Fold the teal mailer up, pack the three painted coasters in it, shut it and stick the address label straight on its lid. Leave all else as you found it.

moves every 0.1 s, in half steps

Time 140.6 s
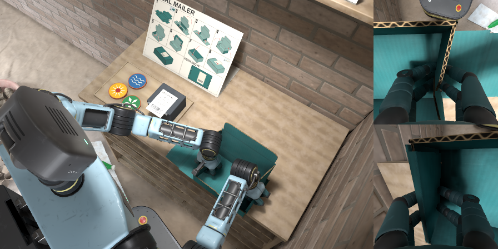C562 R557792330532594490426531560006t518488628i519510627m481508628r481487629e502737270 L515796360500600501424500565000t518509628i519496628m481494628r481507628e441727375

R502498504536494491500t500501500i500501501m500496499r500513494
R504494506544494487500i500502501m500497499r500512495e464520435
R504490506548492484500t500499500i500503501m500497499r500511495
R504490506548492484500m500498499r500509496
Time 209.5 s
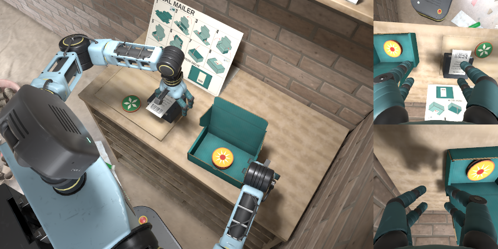C562 R557761341524590536417500555033t519475631i519525631m481525631r481475631e510735257 L482739401501600500417501555088t518552631i519448631m481448631r481552631e408695417

L376498578500504502500
L378500578
L378500578500504502500
L380506576t500501500
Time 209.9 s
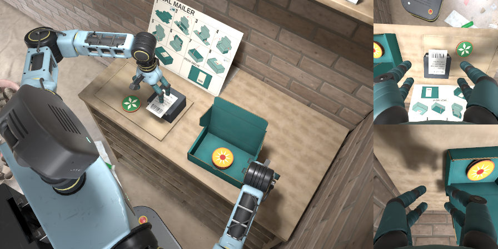C562 R557761341524590536417500555033t519475631i519525631m481525631r481475631e510734257 L462740414501600500418501557088t518552631i519448631m481448631r481552631e385687416

L384518574
L398538565500502502500
L418564553
L437586538
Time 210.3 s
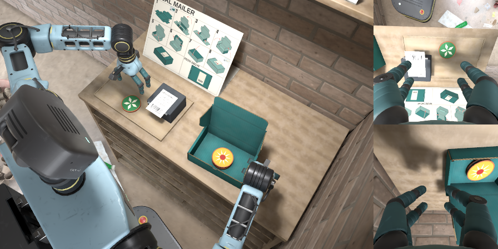C562 R557761341524590536417500555033t519475631i519525631m481525631r481475631e510734257 L445745426500600500419501558089t518553631i519448631m481448631r481552631e371678411

L453598528
L461602523502502500500
L463604519
L468588515
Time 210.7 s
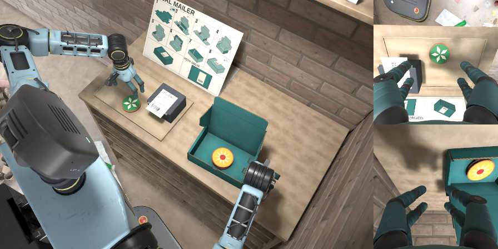C562 R557761341524590536417500555033t519475631i519525631m481525631r481475631e510734257 L438762431500600499419500559089t518553631i519448631m481448631r481552631e369679410

L480554507
hold
hold
hold
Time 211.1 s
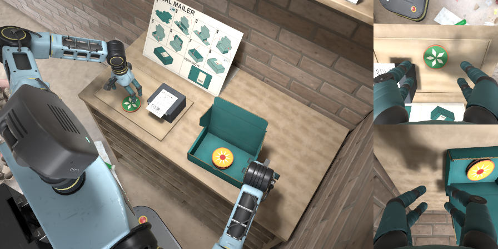C562 R557761342524590536417500555033t519475631i519525631m481525631r481475631e510734257 L435769432500600500419500559089t518553631i519448631m481448631r481552631e370681410

hold
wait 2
L502498496
hold
hold
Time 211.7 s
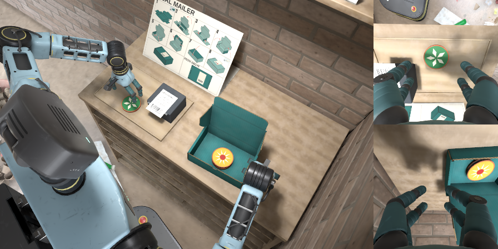C562 R557761341524590536417500555033t519475631i519525631m481525631r481475631e510734257 L436769432500600500419500559089t518553631i519448631m481448631r481552631e370681410

hold
hold
L500510498
L498524500
L498540500
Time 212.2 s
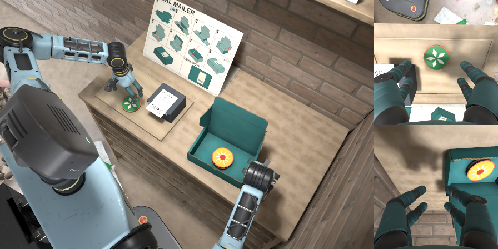C562 R557761341524590536417500555033t519475631i519525631m481525631r481475631e510734257 L436772432500600500419500559089t518553631i519448631m481448631r481552631e370682411

L498552500
L498562498
L500570498e526532507
L498572496
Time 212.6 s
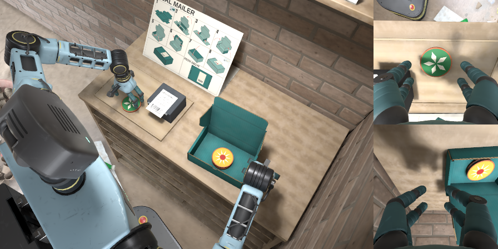C562 R557761341524590536417500555033t519475631i519525631m481525631r481475631e510734257 L435783432500600500419500559089t518553631i519448631m481448631r481552631e373686411

L500568496
L498560498
L498548498
L500528498
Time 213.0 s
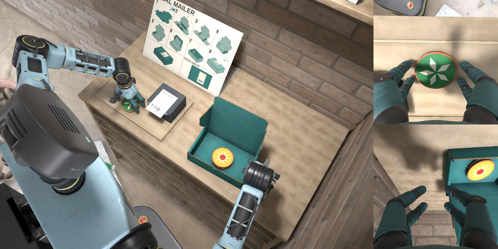C562 R557761341524590536417500555033t519475631i519525631m481525631r481475631e510734257 L435793432500600500419500559089t518553631i519448631m481448631r481552631e377692412

hold
L500502496
Lt500499500
Lt500495501i500507501m500507501r500493501
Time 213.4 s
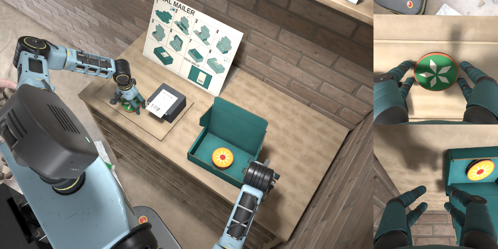C562 R557761341524590536417500555033t519475631i519525631m481525631r481475631e510734257 L435794432500600500419500559089t518553631i519448631m481448631r481552631e377692412

Lt500497500i500502500m500503500r500498500
Lt500494501i500509501m500509501r500491501
Lt500497499i500502499m500502499r500498499
Lt500495500i500507500m500507500r500493500
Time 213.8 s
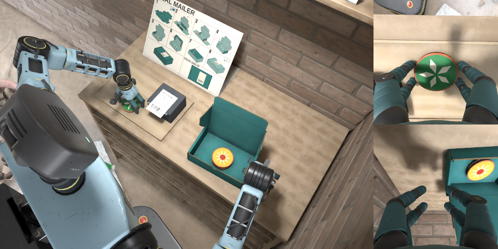C562 R557761341524590536417500555033t519475631i519525631m481525631r481475631e510734257 L435793432500600500419500559077t518547631i519454632m481454632r481546632e377692412

Lt500490499i500516499m500516499r500484499
Lt500492500i500512500m500512500r500488500
Lr500489500
Lt500495500i500509500m500509500r500491500
Lt500494500i500510500m500510500r500489500
Lt500488500i500519499m500518499r500481499
Lt500485500i500524498m500523498r500476498
Lt500485499
Lm500523497
Li500524497
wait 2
L500464498
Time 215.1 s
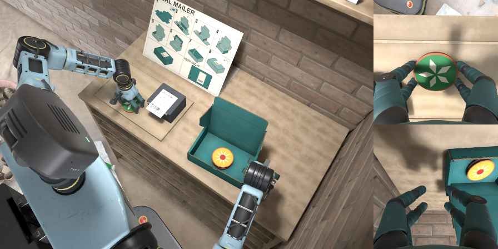C562 R557761341524590536417500555033t519475631i519525631m481525631r481475631e510734257 L435793432500600500419500559071t519543631i519457631m481457631r481543632e377692412

L500430498
L500402498
L500390498
L506380494
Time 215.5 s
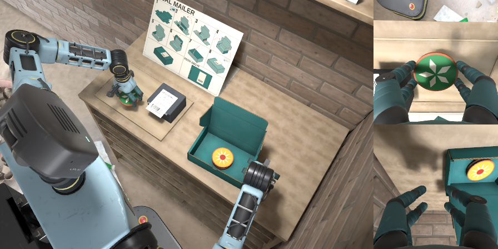C562 R557761341524590536417500555033t519475631i519525631m481525631r481475631e510734257 L435778432500600501419500559071t519543631i519457631m481457631r481543632e373686411

L512374490
L525366481
L535364475
L545364467498498502500
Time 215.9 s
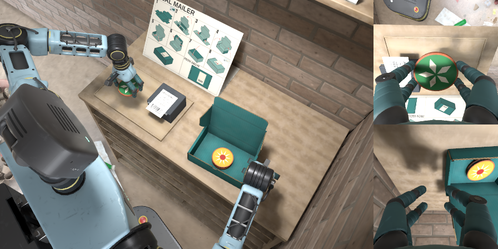C562 R557761341524590536417500555033t519475631i519525631m481525631r481475631e510734257 L440756429500600501419500559071t519543631i519457631m481457631r481543632e369678410

L555372460
L576398448
L596430435500498500500
L612462422e601552537
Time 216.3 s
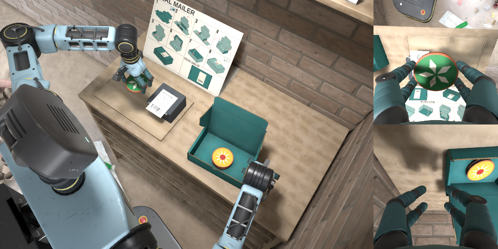C562 R557761341524590536417500555033t519475631i519525631m481525631r481475631e510734257 L452741421500600500418500558071t519543631i519457631m481457631r481543632e374681413

L619482418500496500500e615560532
L621492416e627558524
L621496414e635554514
L621496414500498498500e638544504
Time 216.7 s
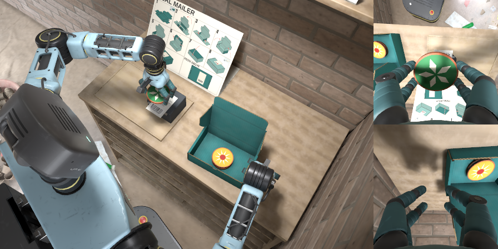C562 R557761342524590536417500555033t519475631i519525631m481525631r481475631e510734257 L473739407499600500417499556071t519543631i519457631m481457631r481543632e395690417

L621498414500496498500
L621498414
L621498414500496498500
L621498414
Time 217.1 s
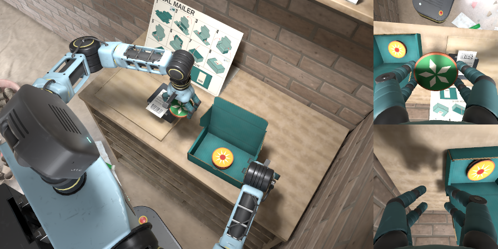C562 R557761341524590536417500555033t519475631i519525631m481525631r481475631e510734257 L493739393499600500416499554071t519543631i519457631m481457631r481543632e418696415

L621498414500498498500
L619502416500498498500
L617510418500496498500
L604534427
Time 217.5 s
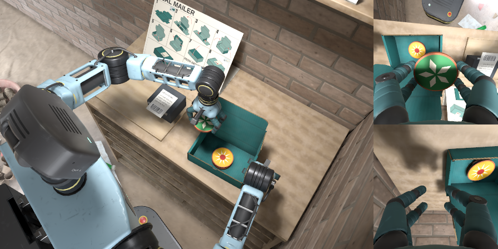C562 R558761341524590536417500555033t519475631i519525631m481525631r481475631e510734257 L513740379498600500415499553071t519543631i519457631m481457631r481543632e440697405

L586560439i501524497m501523497r501477497
L563586454502498496500t499486499i501524497m501523497r501477497
L545602469i501524497m501523497r501477497
L533610477i501524497m501523497r501477497
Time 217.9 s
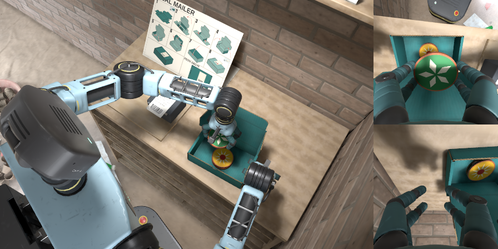C562 R558761341524590536417500555033t519475631i519525631m481525631r481475631e510734257 L524755371498600500415498552071t519543631i519457631m481457631r481543631e451700394

L529610481i501524497m501523497r501477497
L523602483i501523497m501523497r501477497e521524453
L520586485i501523497m501523497r501477497
L512556492i501523497m501523497r501477497
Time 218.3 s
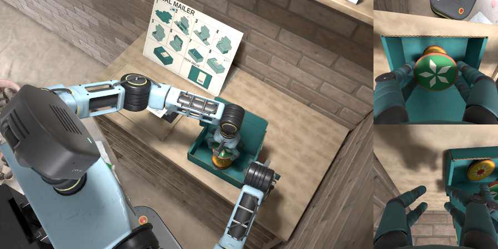C562 R558761341524590536417500555033t519475631i519525631m481525631r481475631e510734257 L529771368499600500415499552071t519544631i519457631m481457631r481543631e455705386

Li501523498m501523498r501477498
Li501523498m501523498r501477498
L496502502i501523498m501523498r501477498
Li501524497m501523497r501477497
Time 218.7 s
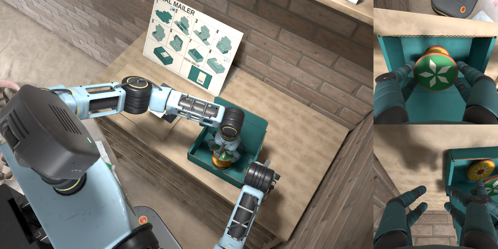C562 R558761341524590536417500555033t519475631i519525631m481525631r481475631e510734257 L530773368500600500415499552071t519543631i519457631m481457632r481543631e456705384

Li501524497m501523497r501477497
Li501524497m501523497r501477497
Li501524497m502523497r501477497
L494498502i502524497m502523497r502477497
Li502524497m502523497r502477497
Li502524498m502523498r502477498
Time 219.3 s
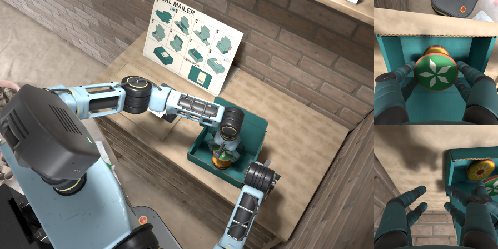C562 R558761341524590536417500555033t519475631i519525631m481525631r481475631e510734257 L529773368500600500415499552071t519543631i519457631m481457631r481543631e455706384

Li502524498m502523498r502477498
Li502524497m502523497r502477497
Li502524497m502523497r502477497
Li502524497m502523497r502477497
L496514500i502524497m502523497r502477497
L496542500i502524497m502523497r502477497
L496564500i502524497m502523497r502477497
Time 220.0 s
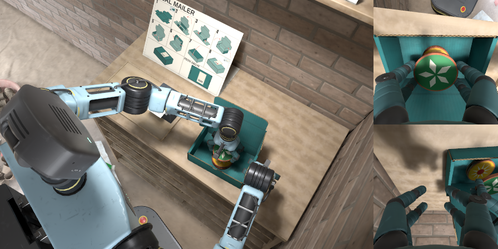C562 R558761341524590536417500555033t519475631i519525631m481525631r481475631e510734257 L529776368499600500415499552071t519543631i519457631m481457631r481543631e455706384

L498570500i502524497m502523497r502477497
L498562500i502524498m502523498r502477498
L498550500i502524498m502523498r502477498
L496534500i502524497m502523497r502477497
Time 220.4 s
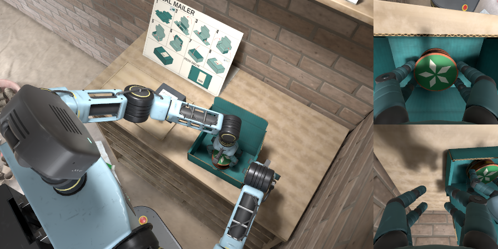C562 R558761341524590536417500555033t519475631i519525631m481525631r481475631e510734257 L529787369499600500415499552071t519543631i519457631m481457632r481543631e457709378

Li502524497m502523497r502477497
Li502524497m502523497r502477497
Li502524497m502523497r502477497
Li502524497m502523497r502477497
Li502524497m502523497r502477497
Lt499489500i501518499m501517499r501483499
Lt500496500i500506500m500506500r500494500
Lt500501500i500499500m500499500r500501500
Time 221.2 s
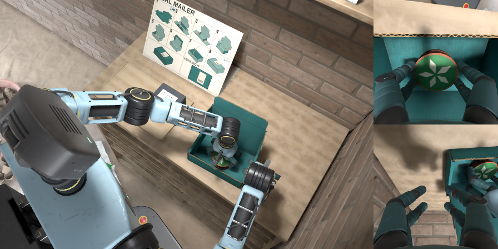C562 R558761341524590536417500555033t519475631i519525631m481525631r481475631e510734257 L529789369500600500415499552072t519544631i519456631m481456631r481544631e457710377

Lt500503500i500497500m500497500r500503500
Lt500505500i500495500m500495500r500505500
Lt500507500i500493500m500494500r500506500
Lt500505500i500496500
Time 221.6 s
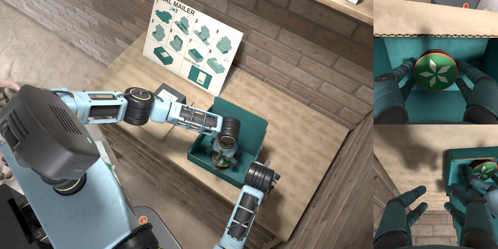C562 R558761341524590536417500555033t519475631i519525631m481525631r481475631e510734257 L529789369500600500415499552084t519550631i519450632m481451632r481549631e457710377

Lt500502500m500497500r500503500
L496492500t500501500i500499500
L498458500r500501500
L498416502502500498500m500499500r500501500
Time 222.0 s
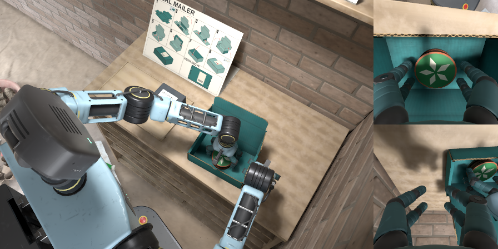C562 R558761341524590536417500555033t519475631i519525631m481525631r481475631e510734257 L529786369500600501415500552086t519552631i519449632m481449632r481551631e456710378

L502384504508500494500e490466556
L502374510516500489500
L504380514524500485500
L507392518531500483500
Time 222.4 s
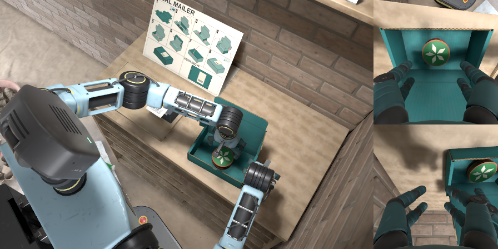C562 R558761341524590536417500555033t519475631i519525631m481525631r481475631e510734257 L531766371507599510415501552087t519552631i519449632m481449632r481551631e454704388

L511404520537500481500
L511412522539500479500
L511416522539500477500
L511418522539500477500
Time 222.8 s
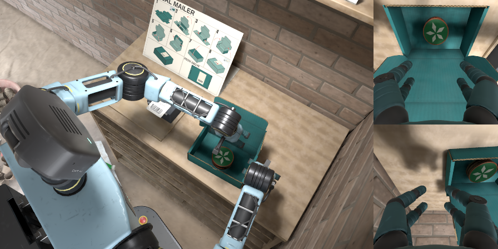C562 R558761341524590536417500555033t519475631i519525631m481525631r481475631e510734257 L533751375519593531415500552087t519552631i519449632m481449632r481551631e454698392

L511418522539500477500
L511418522539500477500
L511420522539498477500e510460506
L513420522539498477500
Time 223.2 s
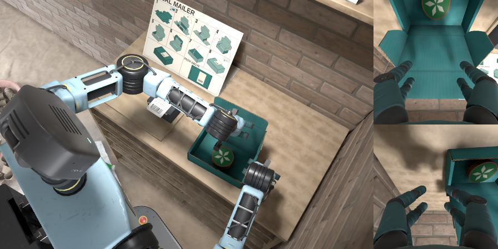C562 R558761341524590536417500555033t519475631i519525631m481525631r481475631e510734257 L536737379531580551415500552087t519552631i519449632m481449632r481551631e455693394

L513422524539500477500
L513426526539500477500
L517438533539500477500
L523456543539500477500
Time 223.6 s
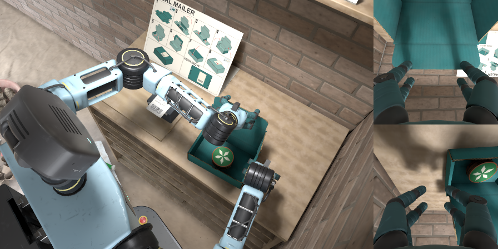C562 R558761341524590536417500555033t519475631i519525631m481525631r481475631e510734257 L539725384541562567415500552087t519552631i519449632m481449632r481551631e456687394

L530474553539500477500
L532488557537500479500
L523494543525500483500
L511498524
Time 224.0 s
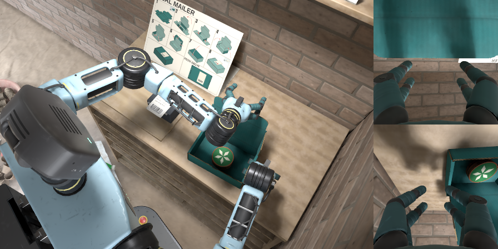C562 R558761341524590536417500555033t519475631i519525631m481525631r481475631e510734257 L544723393546544577414500552087t519552631i519449632m481449632r481551631e457686394

hold
hold
hold
hold
L492508488502500500500
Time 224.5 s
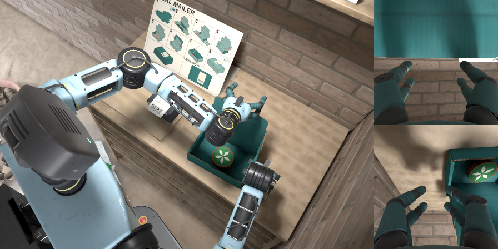C562 R558761341524590536417500555033t519475631i519525631m481525631r481475631e510734257 L544723393547543577414500552087t519552631i519449632m481449632r481551631e457686394

L483514477504500498500
L475516463506500496500
L468512453510500494500e508508488
L466510449518500489500
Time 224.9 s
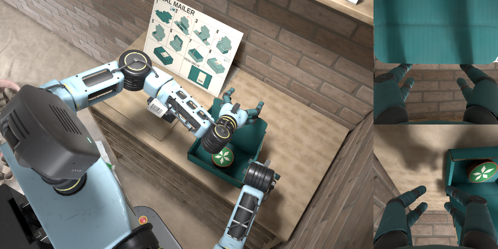C562 R558761341524590536417500555033t519475631i519525631m481525631r481475631e510734257 L541725388548539578415500552087t519552631i519449632m481449632r481551631e457688393

L464514447526500485500i500499499
L466522447531500483500
L468530451533500481500
L473540457531500483500
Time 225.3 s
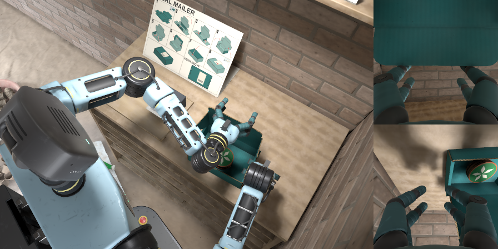C562 R557761341524590536417500555033t519475631i519525631m481525631r481475631e510734257 L536726379551522583415500552088t518552631i519448631m481449632r481551631e460691388

L477552463526500485500
L483564475518500491500
L490566486i500499501
L496558498496500504500i500499501
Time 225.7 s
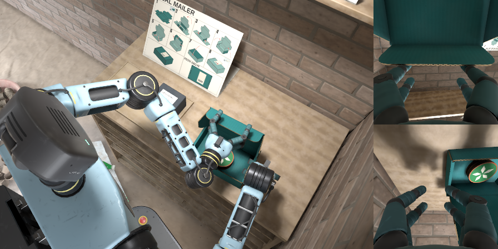C562 R558761341524590536417500555033t519475631i519525631m481525631r481475631e510734257 L533734374552509585415500552088t518553631i519448631m481449632r481551631e461697382

L500550506482500511500t501499501
L505544516469500517500e490506514
L509544524463500521500e487498524
L515542532459500523500
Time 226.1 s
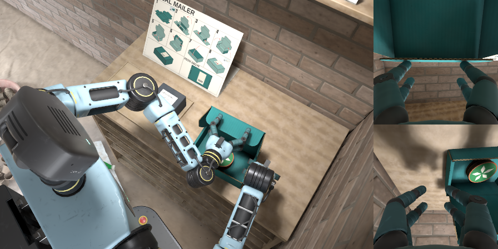C562 R557761341524590536417500555033t519475631i519525631m481525631r481475631e510734257 L533742375550524583415500552089t519552632i519447631m481449632r481551631e460699383

L517540535461500523500t500498500i500504500m500503500r500496500
L513528526473500517500t500494500i500510501m500509501r500490501
Lt500491501i500515501m500514501r500486501
Li500512501m500509501r500491501
